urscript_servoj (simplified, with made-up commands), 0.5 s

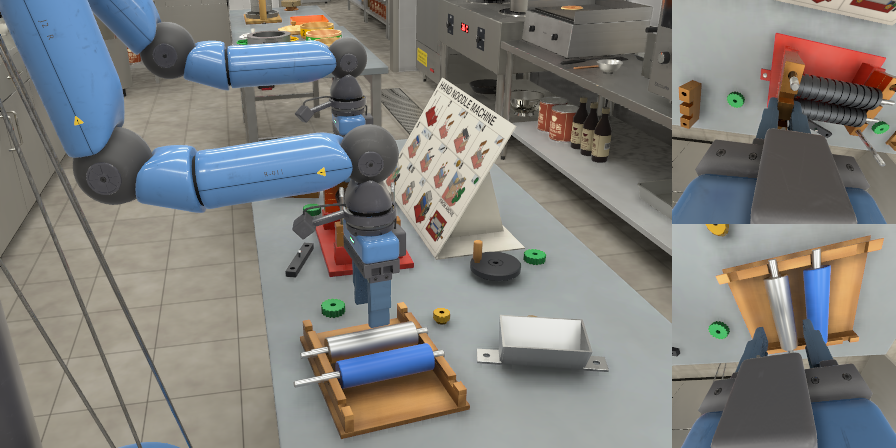R joints 21 5 92 0 -97 -14, 441 -354 94, 0 0 -100, -11 -99 0, 52. L joints -17 30 61 0 -91 3, 591 63 125, 0 0 -100, -23 -97 0, 19. Torso joints 831. Base. Camera 104 -1089 600, 33 84 -42, 92 -38 -4
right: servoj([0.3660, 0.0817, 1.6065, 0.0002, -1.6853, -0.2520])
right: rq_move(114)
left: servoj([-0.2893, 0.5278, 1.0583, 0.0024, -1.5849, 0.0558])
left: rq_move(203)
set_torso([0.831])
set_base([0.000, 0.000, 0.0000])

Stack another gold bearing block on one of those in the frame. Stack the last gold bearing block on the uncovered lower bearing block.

right: servoj([0.3665, 0.0808, 1.6082, 0.0004, -1.6857, -0.2525])
left: servoj([-0.2882, 0.5286, 1.0573, 0.0024, -1.5844, 0.0547])
left: rq_move(157)
set_base([0.000, 0.000, 0.0002])
